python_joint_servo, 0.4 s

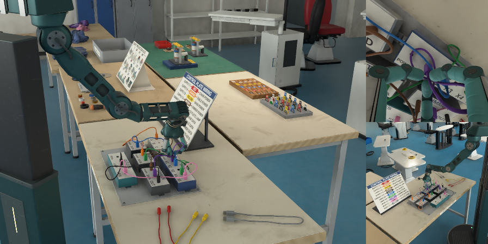R joints 34 31 53 41 -87 86, 503 -192 897, -1 2 -100, -53 -85 -1, 11, tips 0 -15 136, 12 7 135, -11 6 135. Torso joints 827. Base. Camera -929 -1141 1744, 79 49 -37, 53 -85 0
arm.servo_j([0.586, 0.548, 0.921, 0.710, -1.525, 1.496])
arm.gripper.move(0.011)
arm.move_thumb(0.000, -0.015, 0.136)
arm.move_index(0.012, 0.007, 0.135)
arm.move_middle(-0.011, 0.006, 0.135)
torso.move(0.827)
base.move(0.000, 0.000, 0.000)

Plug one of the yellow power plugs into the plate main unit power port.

arm.servo_j([0.587, 0.524, 1.109, 0.714, -1.649, 1.602])
arm.gripper.move(0.028)
arm.move_thumb(0.000, -0.022, 0.137)
arm.move_index(0.020, 0.011, 0.137)
arm.move_middle(-0.019, 0.011, 0.137)
